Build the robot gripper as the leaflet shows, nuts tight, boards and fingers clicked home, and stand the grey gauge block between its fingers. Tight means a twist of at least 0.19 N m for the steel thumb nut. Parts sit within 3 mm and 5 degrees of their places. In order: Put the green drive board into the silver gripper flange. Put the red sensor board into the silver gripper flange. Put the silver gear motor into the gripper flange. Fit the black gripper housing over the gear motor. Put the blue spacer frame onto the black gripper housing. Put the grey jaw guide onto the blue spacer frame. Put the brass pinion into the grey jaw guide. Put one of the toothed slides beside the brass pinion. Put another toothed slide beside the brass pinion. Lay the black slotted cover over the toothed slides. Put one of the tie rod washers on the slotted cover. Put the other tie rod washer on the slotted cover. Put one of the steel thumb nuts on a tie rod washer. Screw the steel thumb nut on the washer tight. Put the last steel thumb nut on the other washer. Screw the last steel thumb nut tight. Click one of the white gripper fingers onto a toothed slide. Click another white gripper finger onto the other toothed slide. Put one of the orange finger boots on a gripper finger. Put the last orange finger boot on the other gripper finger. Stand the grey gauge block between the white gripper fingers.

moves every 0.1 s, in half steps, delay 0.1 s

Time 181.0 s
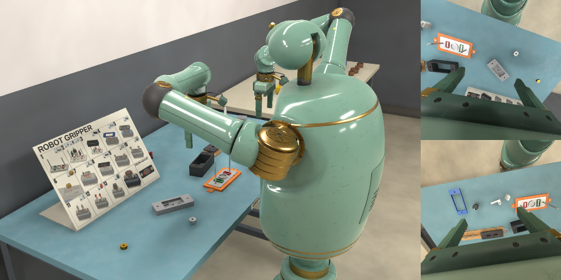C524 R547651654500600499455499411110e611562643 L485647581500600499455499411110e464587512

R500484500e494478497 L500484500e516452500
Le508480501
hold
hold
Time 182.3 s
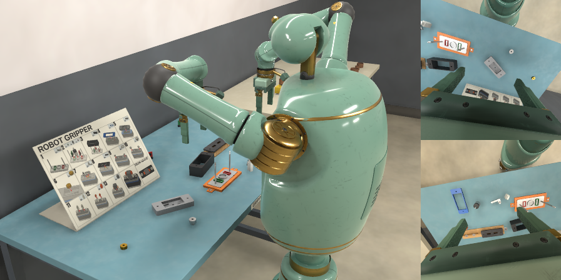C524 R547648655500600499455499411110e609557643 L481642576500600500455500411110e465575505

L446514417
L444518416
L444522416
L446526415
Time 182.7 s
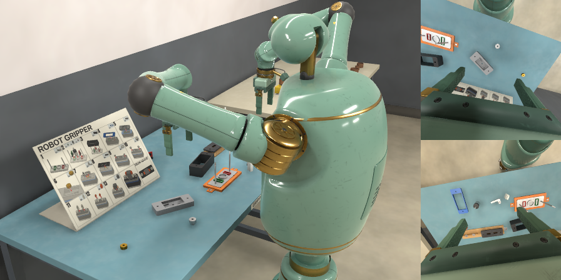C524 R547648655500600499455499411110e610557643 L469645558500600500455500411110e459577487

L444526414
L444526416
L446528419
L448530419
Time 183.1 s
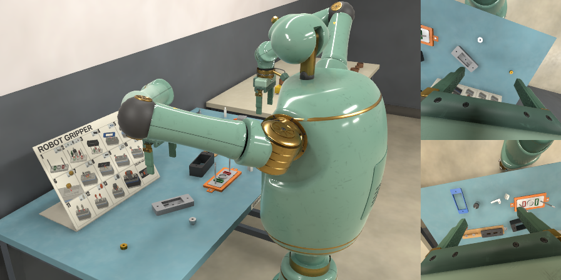C524 R547648655500600499455499411110e610557643 L457650540501600500455500411110e457583468

L448532419500500502500
L448532421
L453530429
L460530436
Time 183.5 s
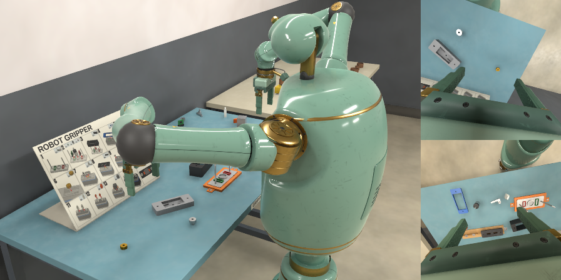C524 R547648654500600499455499411110e610557643 L445657522500600500455500411110e459591451

L470526452
L476522465
L485518478
L493512489
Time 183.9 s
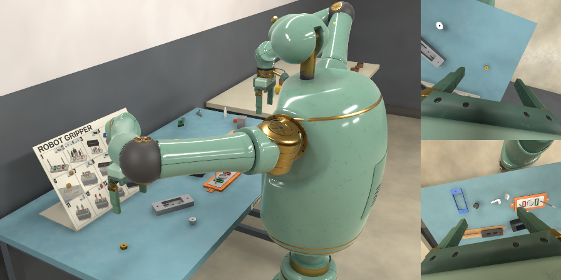C524 R547648655500600499455499411110e610557643 L438663511500600500455500411110e462596443

L497504496
hold
hold
hold
L502500500 B500499501
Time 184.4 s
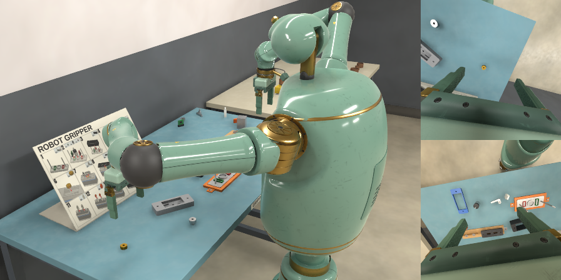C524 R547648655500600499455499411110e609557643 L437665509500600500455500411110e462597442

B498497504
B496494509
B495490514
B493486519
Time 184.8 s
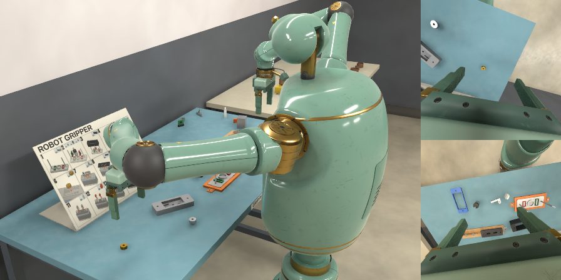C524 R546648655500600499456499410110e609557644 L438665508500600500456500410110e465597442

B491483524
B489480529
B488477533
B487474537
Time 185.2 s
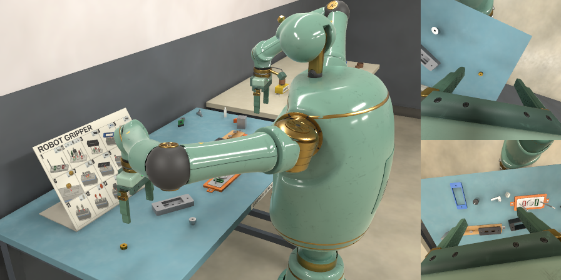C524 R544648658500600499462499407110e607557651 L447665504500600500462500407110e478597439

B485470541
B484468545
B483466548
B482463551
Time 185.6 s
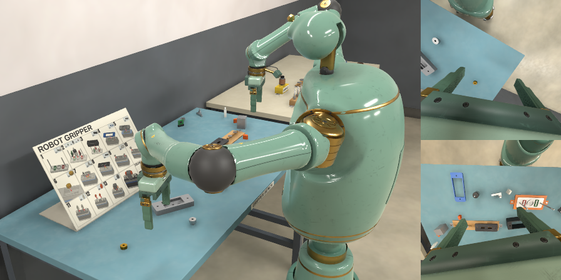C524 R539648662500600499474499403110e603557663 L461665497500600500474500403110e500597437

B481460555
B480460556
B479458558
B479457560
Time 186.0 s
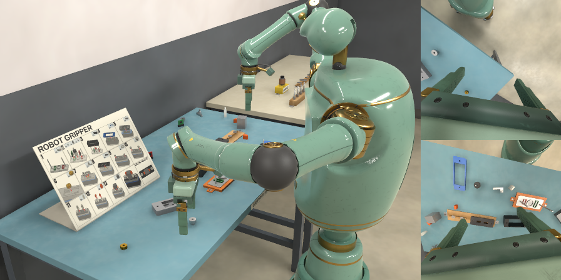C524 R532648667500600499490499400110e594557678 L482665491500600500490500400110e530597438

B479456562
B478455563
B478454563
B478454563
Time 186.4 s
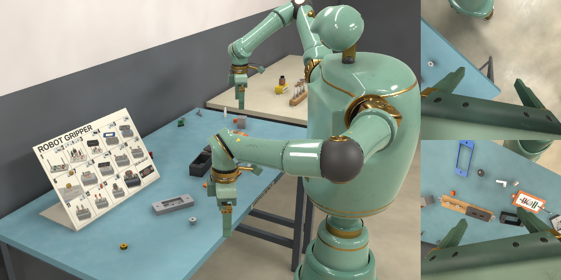C524 R523648670500600499509499400110e582557694 L507665489500600500509500400110e564597446

B478454564
B478454563
B478456561
B479457560
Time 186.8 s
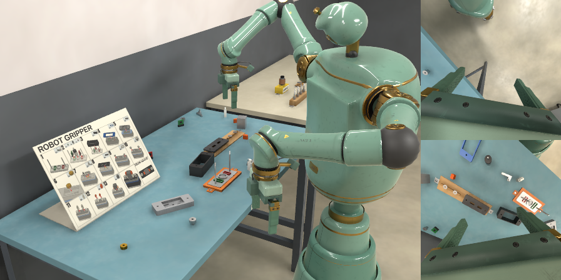C524 R513648673500600499528499404110e566557707 L532665492500600500528500404110e596597460

B480458559
B480459557
B481461554
B481463552
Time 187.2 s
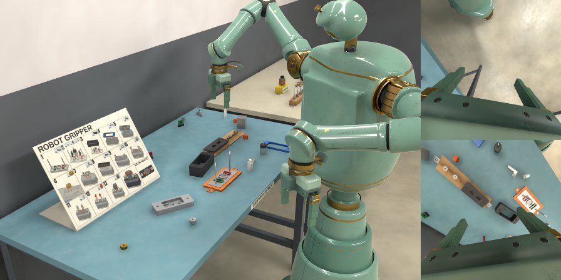C524 R503648673501600499545499411110e550557716 L555665498500600500545500411110e624597479

B482465548
B484467545
B485470542
B486473538
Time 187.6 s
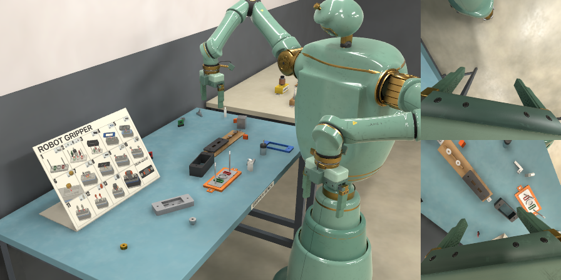C524 R496648672501600499558499418110e535557722 L573665507500600500558500418110e644597498

B488477533
B490480529
B491483524
B492486519
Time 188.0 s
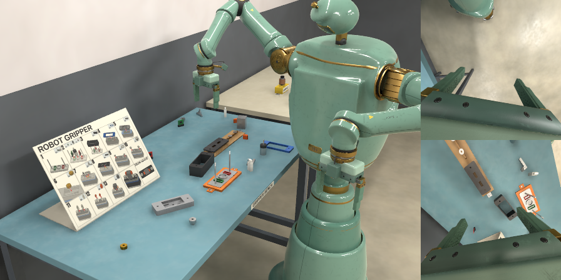C524 R490648670501600499566499425110e525557724 L584665514500600500566500425110e656597513

B494489515
B496492510
B498496505
hold
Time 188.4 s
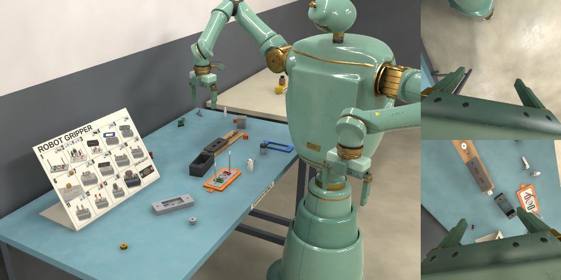C524 R488648670501600499569499428110e520557725 L589665518500600500569500428110e661597520

hold
hold
hold
hold
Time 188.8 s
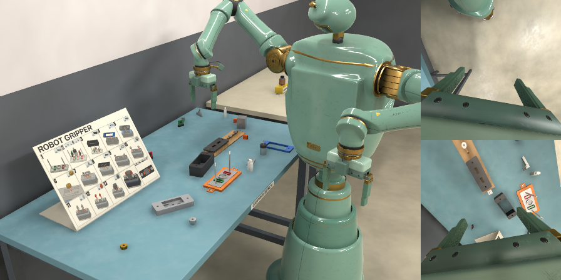C524 R488648670501600499569499428110e519557725 L589665518500600500570500428110e661597520

hold
hold
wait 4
R499494504500502500500
R499490510500506500500
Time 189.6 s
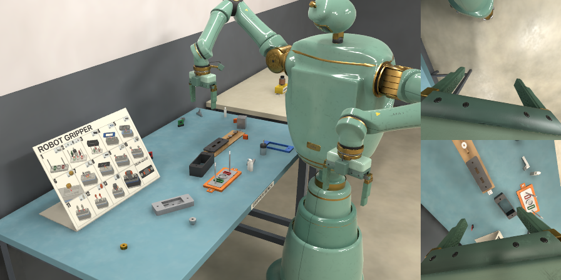C524 R488648670501600499569499428110e519557725 L589665518500600500569500428110e661597520

R493492521500512500500
R490498535500518500497
R486508549500524500500
R483516556500530500493
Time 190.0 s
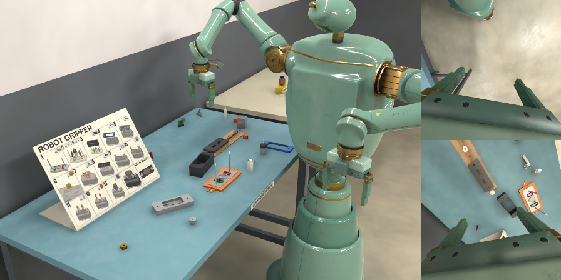C524 R486647674501600499563499422107e522556727 L589665518500600500570500428110e661597520

R480520562502534500500
R480524566502536500492
R480528566502536500500
R480530566500536500492
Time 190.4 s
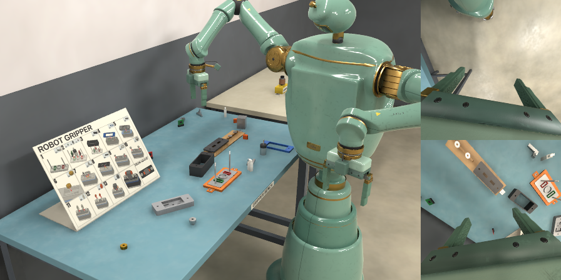C524 R482651687501600499542499409092e525557731 L589665518500600500570500428110e661597520

R480530566500536502500
R479530568502536502493
R479532568502536500500
R480534566502536500492
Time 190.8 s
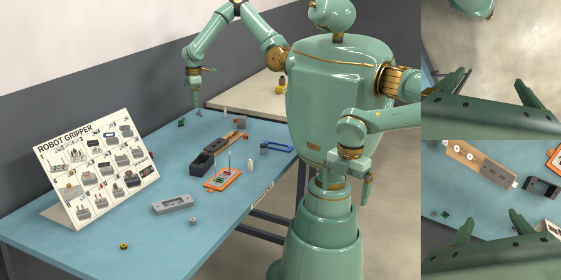C524 R477658701500600499516499401077e526559733 L589665518500600500570500428110e661597520

R480534566502536500500
R479534568502536500492
R480534566500536502500
R480536566500536502493
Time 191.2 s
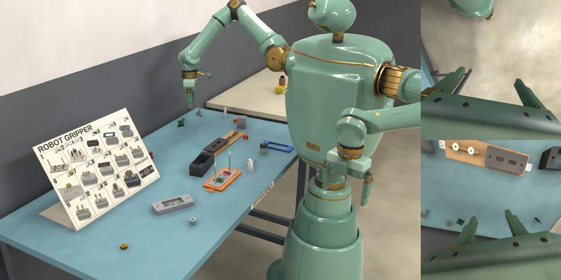C524 R472666716501600500488500401061e524564735 L589665518500600500569500428110e661597520

R480536566502536500500
R478536566502536500500
R478538564502534502500
R480540566502536502500
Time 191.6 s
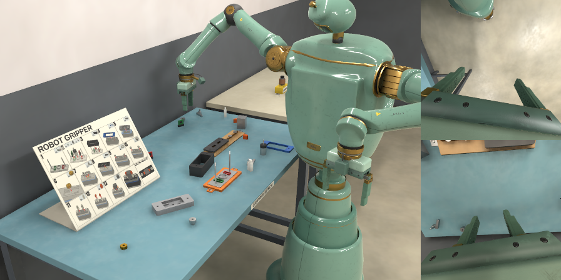C524 R467674730501600499461500408054e521570738 L589665518500600500570500428110e661597520

R480538566502536500500
R480538566500534500497
R480540564500534502497
R483538558502532502497e490554513
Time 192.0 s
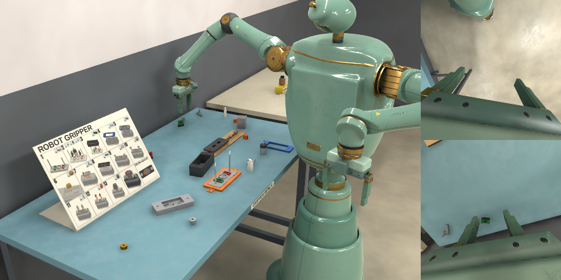C524 R463683745501600499438500422054e517580740 L589665518500600500570500428110e661597520

R484536550502528502500
R485532540502524502500
R490526533502518500500
R493522525500514500500
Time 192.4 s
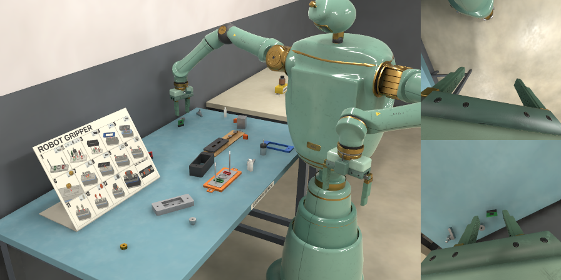C524 R459691756500600500422500437051e515591742 L589665518500600500570500428110e661597520

R494516515500508500500
R497510510502504500500
R499504504
hold
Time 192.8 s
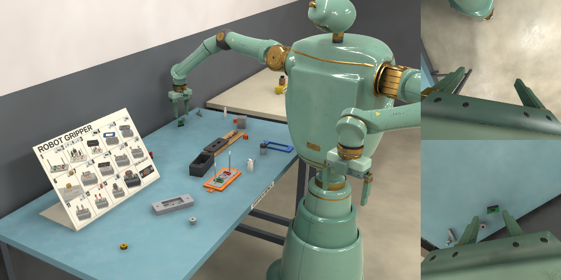C524 R458695760501600500418500443051e513597741 L589665518500600500570500428110e661597520

hold
hold
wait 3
R498506500
R496514499
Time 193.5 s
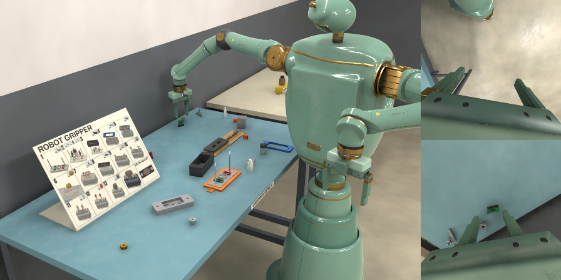C524 R457695760500600500418501443051e513597741 L589665518500600500569500428110e661597520

R494524497500498502500
R494532497
R496536498
R498532500
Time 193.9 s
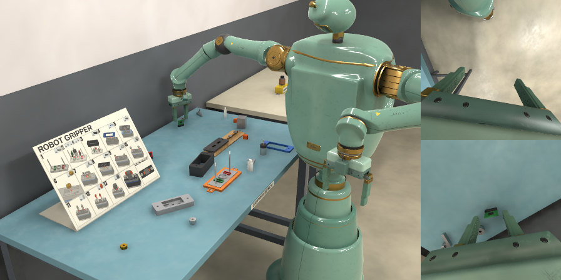C524 R456701759500600500418500442051e512601741 L589665518500600500569500428110e661597520

R500522500
R502514500
hold
hold
